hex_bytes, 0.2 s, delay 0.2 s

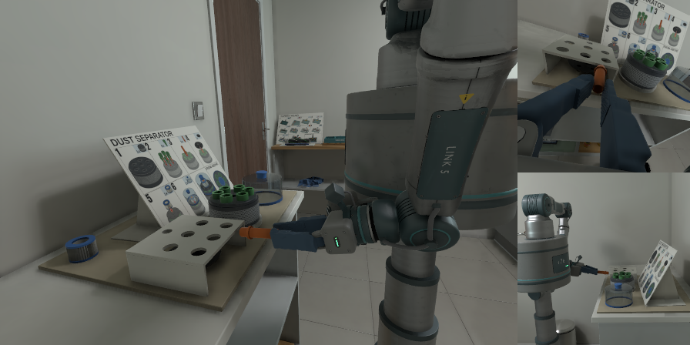R 28 238 472, -87 25 42, 44 0 90, 18. Base. Camera 1177, -1 23 97, 100 6 0

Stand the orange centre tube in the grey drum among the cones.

7A97FD80C83B8107F0DE7800800800
